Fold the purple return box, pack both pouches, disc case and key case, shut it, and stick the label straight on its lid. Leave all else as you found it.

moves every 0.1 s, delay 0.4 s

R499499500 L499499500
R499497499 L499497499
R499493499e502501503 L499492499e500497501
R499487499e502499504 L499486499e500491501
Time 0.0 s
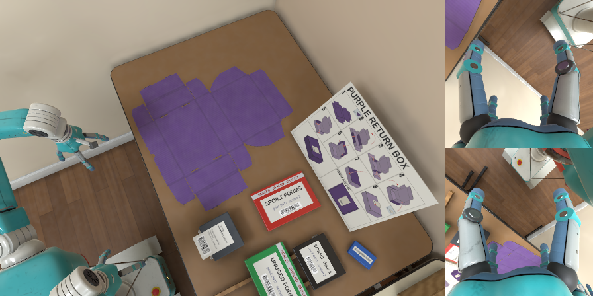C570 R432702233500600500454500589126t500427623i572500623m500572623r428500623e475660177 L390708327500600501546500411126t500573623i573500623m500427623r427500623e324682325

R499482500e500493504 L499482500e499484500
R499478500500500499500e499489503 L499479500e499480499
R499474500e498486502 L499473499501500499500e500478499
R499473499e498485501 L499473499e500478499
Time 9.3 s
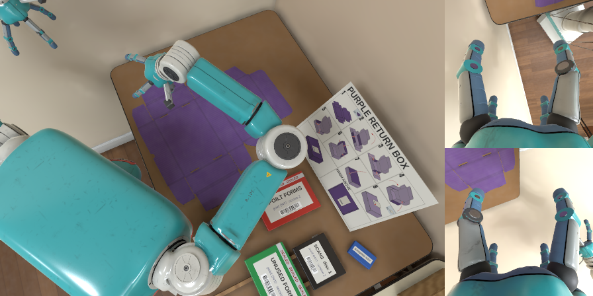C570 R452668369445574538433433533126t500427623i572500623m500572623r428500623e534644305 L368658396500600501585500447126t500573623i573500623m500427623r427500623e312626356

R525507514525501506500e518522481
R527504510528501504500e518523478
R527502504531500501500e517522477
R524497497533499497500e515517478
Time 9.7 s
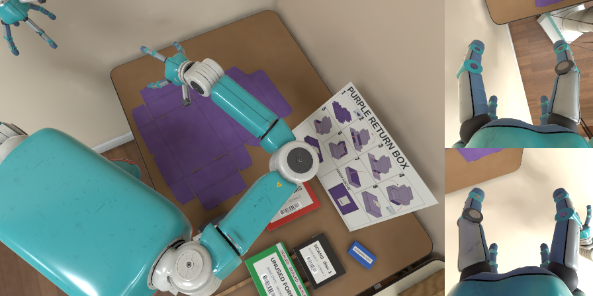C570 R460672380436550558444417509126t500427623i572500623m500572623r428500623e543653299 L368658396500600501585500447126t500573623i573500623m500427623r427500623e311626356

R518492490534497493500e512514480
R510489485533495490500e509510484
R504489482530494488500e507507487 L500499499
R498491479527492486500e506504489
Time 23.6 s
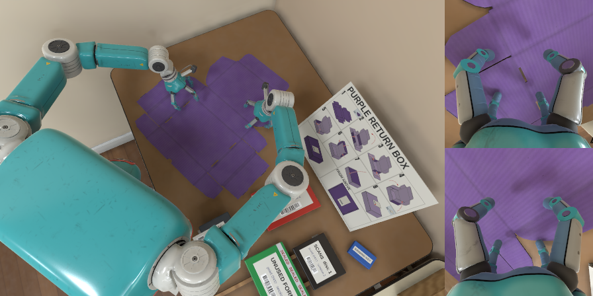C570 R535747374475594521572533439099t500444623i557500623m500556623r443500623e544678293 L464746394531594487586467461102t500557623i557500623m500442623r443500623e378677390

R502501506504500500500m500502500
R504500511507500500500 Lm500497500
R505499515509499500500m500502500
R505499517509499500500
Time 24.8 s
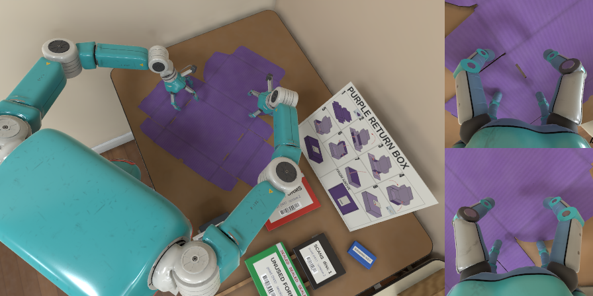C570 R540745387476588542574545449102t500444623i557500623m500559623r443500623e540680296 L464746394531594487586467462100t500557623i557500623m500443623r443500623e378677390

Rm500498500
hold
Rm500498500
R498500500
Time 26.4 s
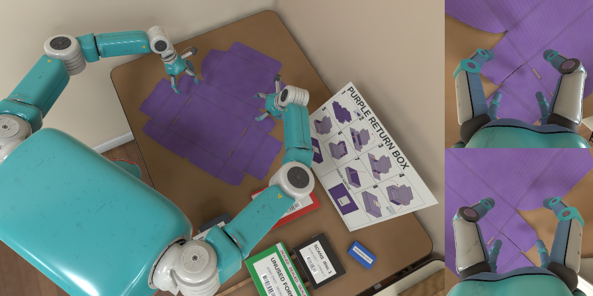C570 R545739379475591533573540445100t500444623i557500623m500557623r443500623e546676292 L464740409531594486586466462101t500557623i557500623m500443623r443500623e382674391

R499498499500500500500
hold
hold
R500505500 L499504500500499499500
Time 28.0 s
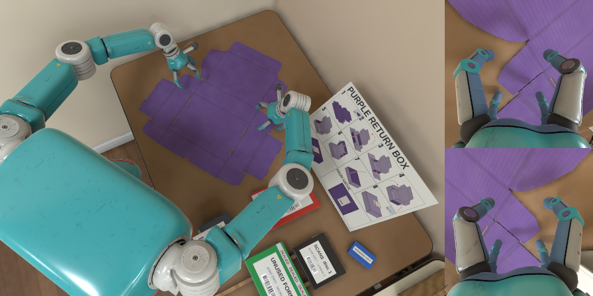C570 R547746371473594522572535440100t500444623i557500623m500557623r443500623e546678291 L465746419532594486586465464101t500557623i557500623m500443623r443500623e389677388

R499502499
R500501499 L499501500
R500501500
L500502499
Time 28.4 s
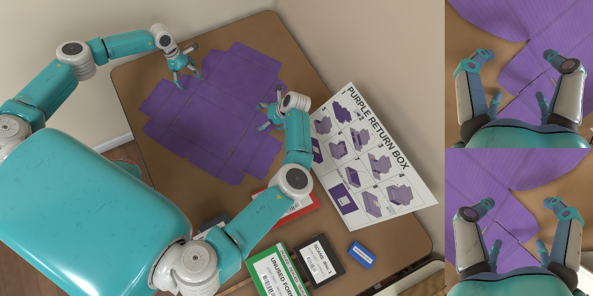C570 R547746371473594522572534440100t500444623i557500623m500557623r443500623e546678291 L465747419532594486586465463101t500557623i557500623m500443623r443500623e389678388

Lm500499500
R500501500
hold
hold
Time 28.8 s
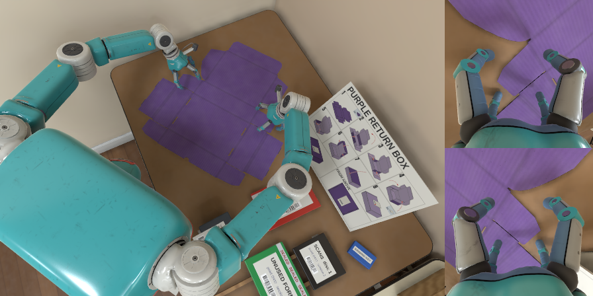C570 R547747371473594522572534440099t500444623i557500623m500556623r443500623e545678291 L465747419532594487587466463100t500557623i557500623m500444623r443500623e389678388

R498501500 L501501499
R496501502m500502500 L503501498m500498500
R494501503m500501500 L506501496m500499501
R491501505 L508501494
R490501505 L509501493
R490501505m500497501 L510501492m500505501
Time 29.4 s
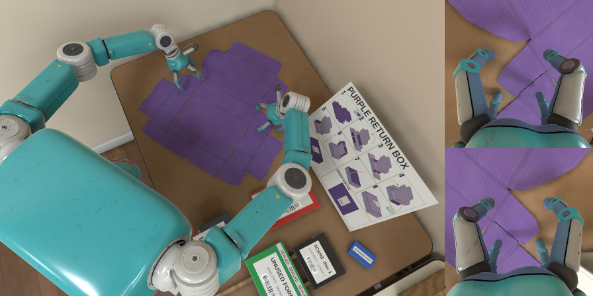C570 R546747371474594522573534440100t500444623i557500623m500557623r443500623e545678291 L465747419531594487587466463100t500557623i557500623m500443623r443500623e390678388

R492500504m500496501 L508501494m500506501
R494500503m500495502 L505501496m500507501
Rm500492502 Lm500509502
R496501501m500491502 Lm500510502
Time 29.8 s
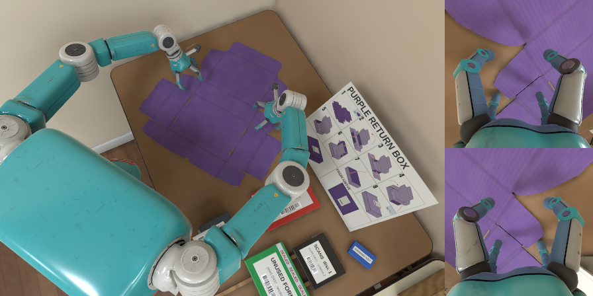C570 R544747373474594521573534440103t500444623i557500623m500560622r443500623e544678293 L467747418531594487587467463105t500557623i557500623m500439622r443500623e392678387

Rm500489502 Lm500511502
Rm500489502 Lm500512502
Rm500488502 L502502497m500513502
R495501501m500487502 L504501496
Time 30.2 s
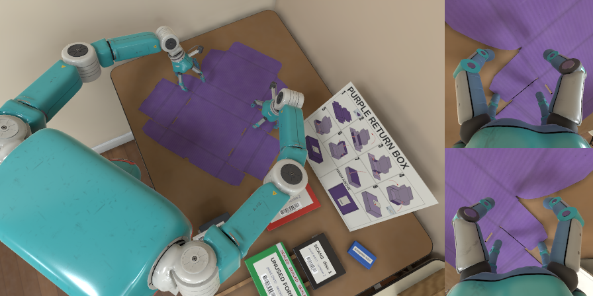C570 R542747374474594521573533440106t500444623i557500623m500562622r443500623e543678294 L470747416531594487587467463105t500557623i557500623m500438622r443500623e393678387

R494500502501500502500m500486502 L505501495499501498500m500514502
R494498502503500505500m500485502 L504498496497501495500m500516502
R496495501506500508500m500484502 L502495496496500490500m500517502
R498493499510500512500m500482502 L500493497494500486500m500519502
R499490497512500515500m500480502 L498491498492500482500m500521502
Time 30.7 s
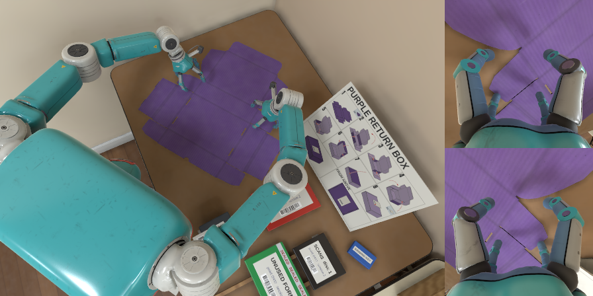C570 R542747374475594521573533440105t500444623i557500623m500562622r443500623e543678294 L470747416530594488587467463105t500557623i557500623m500438622r443500623e394678387

R500489497513500516500m500478501 L497490499491500481500m500522502
R500489497513500517500m500477501 L497489499491501480500m500524502
R500488497513500516500m500475501 L497488499492501481500m500525502
R500487497513500515500m500474501 L497487499493500482500m500527501
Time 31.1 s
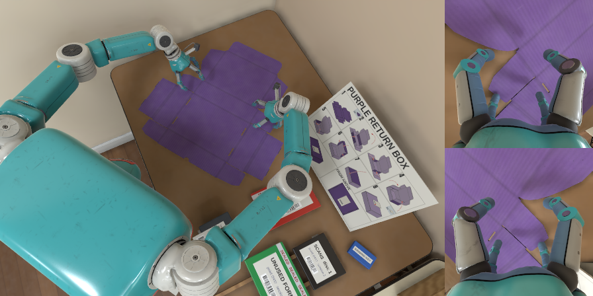C570 R543745373465589529568546443107t500444623i557500623m500564622r443500623e546679290 L469745417542589482582454465107t500557623i557500623m500436622r443500623e389679388

R500487497512500514500m500473501 L498487498493500483500m500528501
R499487498511499513500m500473501 L498487498493500484500m500529501
R498487499509499512500m500473501 L500487497493500486500m500529501
R496488499508499511500m500473500 L501487497494501488500m500529500
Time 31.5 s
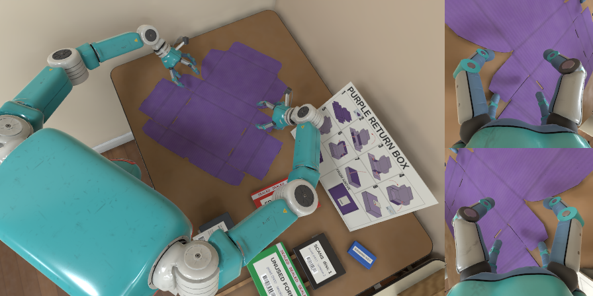C570 R545741372450576542558565451107t500444623i557500623m500564622r443500623e550684282 L467741418560576474570435470107t500557623i557500623m500436622r443500623e379685388

R495490500506499508500m500474500 L503489496496501491500m500528500
R495493501m500481501 L503493496m500521500
R504497497497501497500m500510501 L496497502501499504500m500490501
R506501496492501490500m500519501 L493501504505500512500m500480500
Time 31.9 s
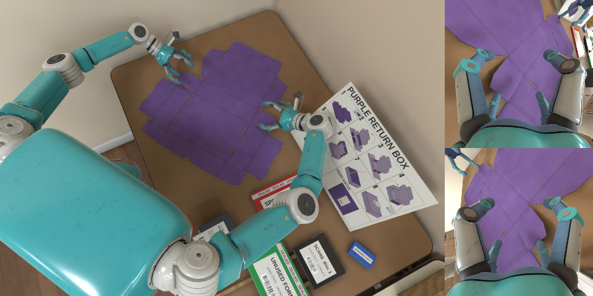C570 R548736370439561551547579461102t500444623i557500623m500559622r443500623e551687278 L464736419573561470556421476103t500557623i557500623m500440622r443500623e373689386

R505510498489500487500m500518500 L496510503507500515500m500482500
R502519500488500486500m500510499 L499519502507500516500m500489499
R498520502490500487500 L502519499507500515500
R495514503492500489500 L506514496506500513500
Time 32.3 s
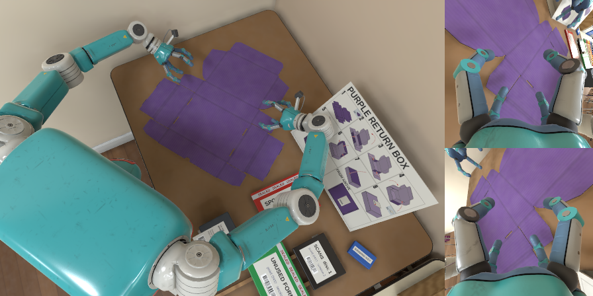C570 R548734369438560551546580462086t500444623i557500623m500543624r443500623e551688278 L463734419574560468555420477086t500557623i557500623m500458624r443500623e373689386

R491508505493500491500 L509508494504500510500
R489504506495500494500 L510504494503499508500
R490501506497500496500 L509501494502500505500
R491500504498500498500 L508500494502500502500
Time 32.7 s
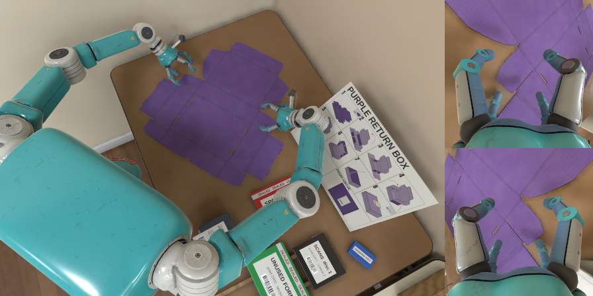C570 R548742370452578540560563450099t500444623i557500623m500556623r443500623e550684281 L463742420558578475571437469100t500557623i557500623m500444623r443500623e377684388

R493500503499500499500 L505500496501500501500
Lm500503501
Rm500494501 Lm500505501
Lm500506501
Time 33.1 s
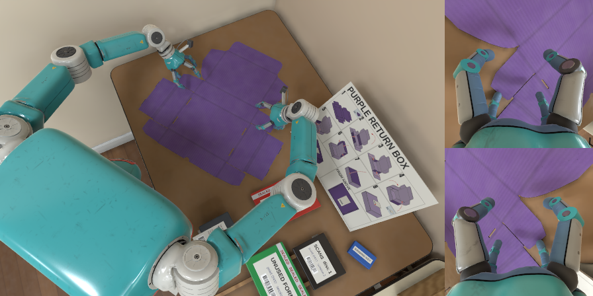C570 R545744372458584535565554446101t500444623i557500623m500558623r443500623e548682286 L467744418550584478577446467101t500557623i557500623m500442623r443500623e383682388

Rm500492502 Lm500507502
R501500497500500501500 L500501499500500502500m500507502
R504498495499500500500m500491502 L498502500502500505500m500508502
R505486495498500498500m500492502 L495502502504500509500
R502474498497500495500t500503500i496500500m500498500r504500500 L492502504505500512500m500505501
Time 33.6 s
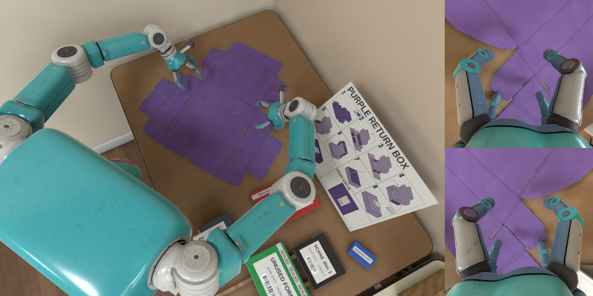C570 R544744373460585533566552445104t500444623i557500623m500561622r443500623e548681287 L468744417548585480578448466104t500557623i557500623m500440622r443500623e384682388

R486475507497499493500t500511500i488500500m500503500r512500500 L494502504504500510500m500500499
R468484517498497493500i488500500m500504499r512500500 L497503501502500505500m500497499
R458493523500496494500t500508500i488500500r512500500 L499502500501500502500
R456500523502496495500t500505500i488500500m500502499r512500500 Lm500497500
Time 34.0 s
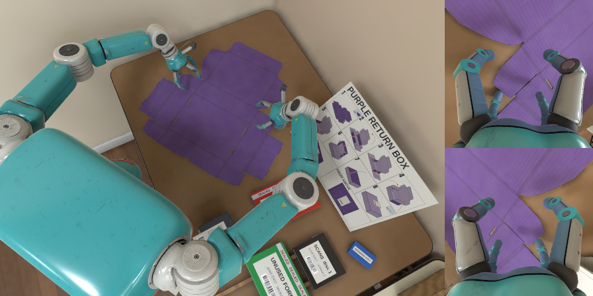C570 R546740371463587531567549444096t500444623i556500623m500553624r444500623e549680286 L466746418538591484583458464097t500557623i557500623m500446624r443500623e386680388

R456504523502496495500t500504500i488500500m500501500r512500500 Lm500497500
R455504523502496495500t500505500i495500500r505500500 Lm500497500
R455504524502496494500t500511500i495500500r505500500
R457505523502496495500t500504500i493500499m500491501r507500499 Lm500497500
